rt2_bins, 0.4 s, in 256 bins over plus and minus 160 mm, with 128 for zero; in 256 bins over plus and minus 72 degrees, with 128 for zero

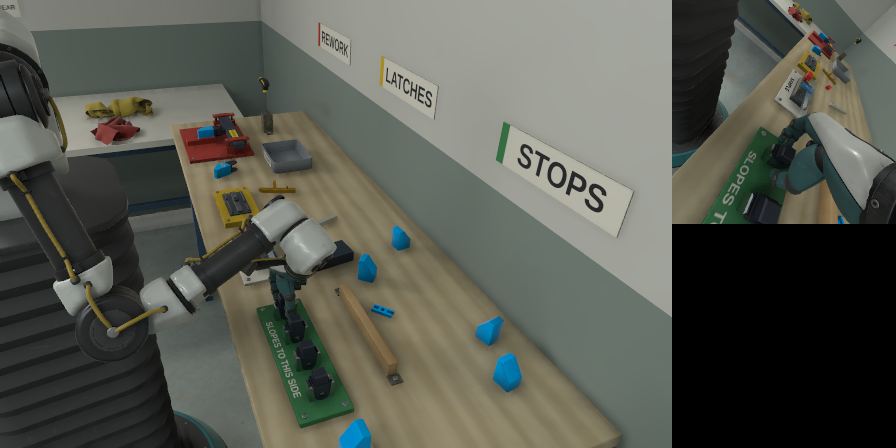R 380 -242 46, -2 -1 -100, 13 99 -1, 41, tips 15 19 124, 23 75 125, 6 75 125, -10 40 66, -22 40 59. Base. Camera 81 -967 710, 42 74 -52, 87 -48 2

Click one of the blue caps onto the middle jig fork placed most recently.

0 146 131 156 129 131 121 125 128 126 128 128 130 128 128 130 128 128 128 128 128 128 129 128 128 128
